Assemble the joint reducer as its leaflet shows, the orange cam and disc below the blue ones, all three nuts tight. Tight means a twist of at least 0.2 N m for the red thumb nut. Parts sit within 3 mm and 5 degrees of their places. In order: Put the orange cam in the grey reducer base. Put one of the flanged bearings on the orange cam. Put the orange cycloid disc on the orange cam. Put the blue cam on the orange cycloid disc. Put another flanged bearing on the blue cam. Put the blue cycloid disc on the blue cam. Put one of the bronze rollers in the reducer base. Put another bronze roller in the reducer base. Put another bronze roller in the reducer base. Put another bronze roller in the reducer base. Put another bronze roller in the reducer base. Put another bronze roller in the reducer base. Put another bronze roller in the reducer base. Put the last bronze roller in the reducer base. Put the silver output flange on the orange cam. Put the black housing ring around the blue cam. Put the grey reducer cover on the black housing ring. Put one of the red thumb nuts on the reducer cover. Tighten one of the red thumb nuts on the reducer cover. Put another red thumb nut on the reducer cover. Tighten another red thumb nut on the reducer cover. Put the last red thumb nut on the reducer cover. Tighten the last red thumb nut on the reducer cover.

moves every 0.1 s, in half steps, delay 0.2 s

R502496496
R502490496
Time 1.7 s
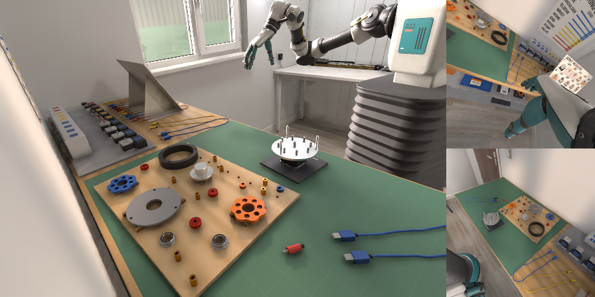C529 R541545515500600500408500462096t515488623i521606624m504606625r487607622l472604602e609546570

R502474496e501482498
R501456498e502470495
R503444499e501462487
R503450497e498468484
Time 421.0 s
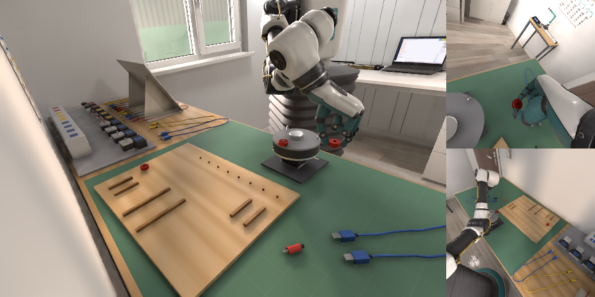C529 R560565371500600500594500465012t515527624i515563625m507545563r490542556l478541551e545546451

B460484519
B468487516
B478492511
B488496506
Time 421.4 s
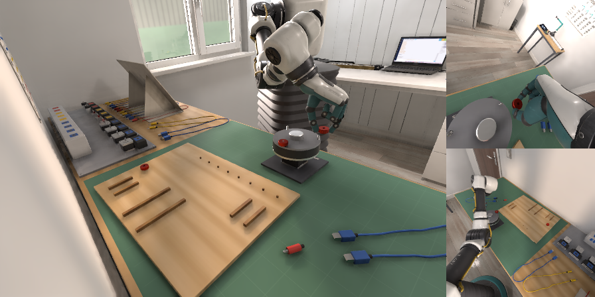C529 R560565389500600500596500472012t515527624i515563625m507545563r490542556l478541551e541546465

hold
hold
hold
hold
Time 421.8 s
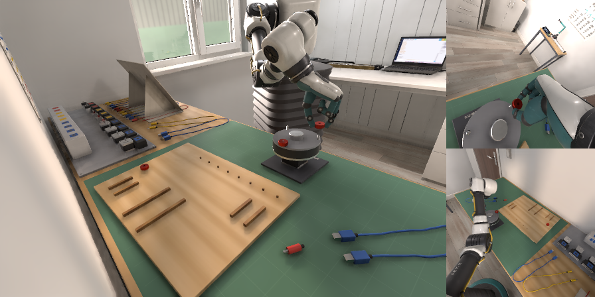C529 R561565391500600500596500473012t515527624i515563625m507545563r490542556l478541551e540546467

hold
hold
hold
hold
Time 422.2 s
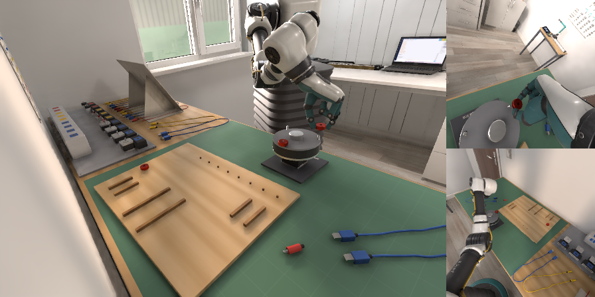C529 R561565391500600500596500473012t515527624i515563625m507545563r490542556l478541551e540546467

hold
hold
R501498504t502509498i501494499r500501499
R501504506
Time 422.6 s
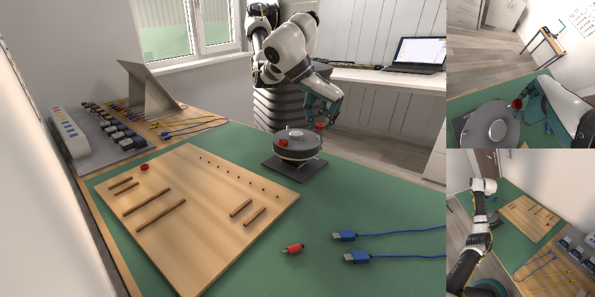C529 R561566391500600500596500473012t515527624i515563625m507545563r490542556l478541551e540546467

R502512509
Rt501507498i501492497
R503502505
hold
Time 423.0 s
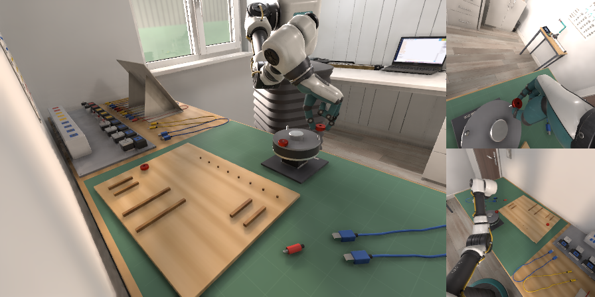C529 R561567391500600500596500473011t516529624i515564626m507545563r490543556l478541551e540548468

hold
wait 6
Rt499508498
hold
hold
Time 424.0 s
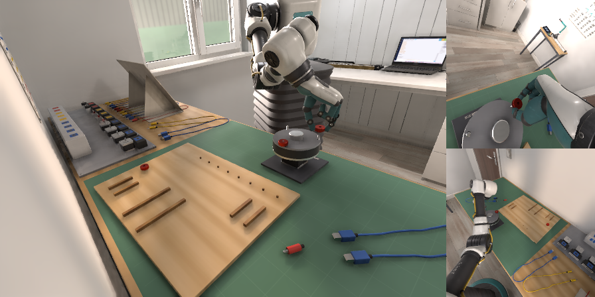C529 R561568392500600500596500473011t516528624i515563625m507545563r490543556l478541551e540548468

R502498502
R502504502
R500508502
R500506502
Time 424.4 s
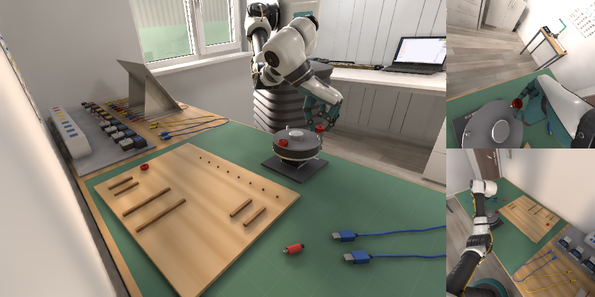C529 R561568391500600500596500473011t515528624i515563625m507545563r490543556l478541551e540548469

R502504502
R502502502
R502502502
R502502502
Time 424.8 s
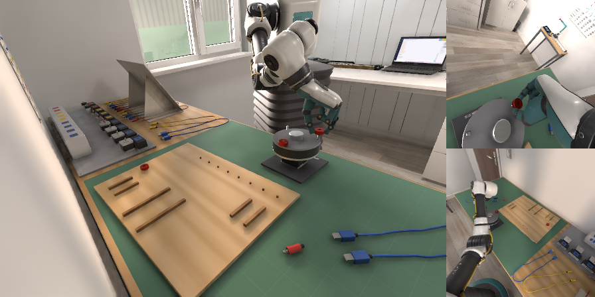C529 R561570391500600500596500473011t515528624i515563625m507545563r490543556l478541551e540549469

hold
R502504502
R502506502
R501506504
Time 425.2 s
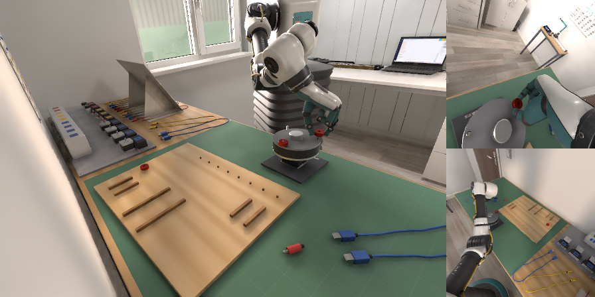C529 R561571391500600500596500473011t515528624i515563625m507545563r490543556l478541551e540549469

hold
R502498502
hold
hold
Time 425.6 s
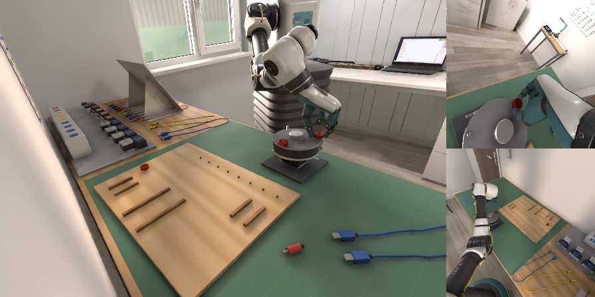C529 R561572391500600500596500473011t515528624i515563625m507545563r490543556l478541551e540550470

R501496504500504500500
R501496506500508500500t502511497i502489497
R499498506500518500500t502512497
R499496504500532500500i502488497
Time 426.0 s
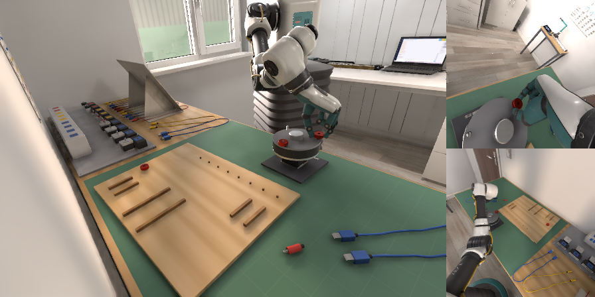C529 R561572392500600500596500471011t515528624i515563625m507545563r490543556l478541551e539550470

R501496504500560500500
R504496503500588500500
R504496503500602500500
R504496503500604502500
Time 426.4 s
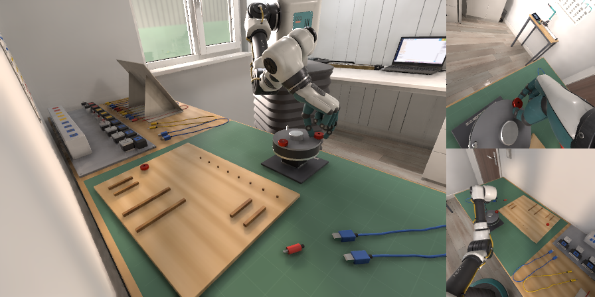C529 R560573392500600500576500436010t515529624i515564625m507545563r490543556l478541551e542558476

R504496503500606502500
R504496503500608502500
R504496503500606502500
R504496503500606502500
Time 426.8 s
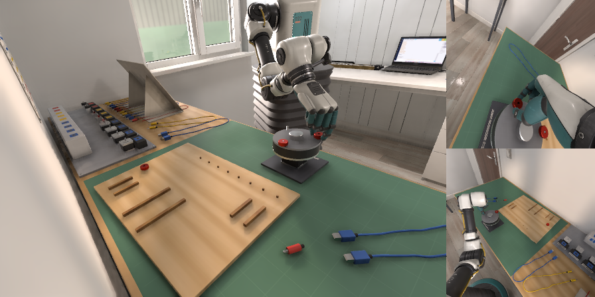C529 R560573392501600500522500402010t515529624i515564625m507545563r490543556l478541551e556563484

R504496503500606502500
R504496501502606502500
R504496501502608502500
R504496501502606502500
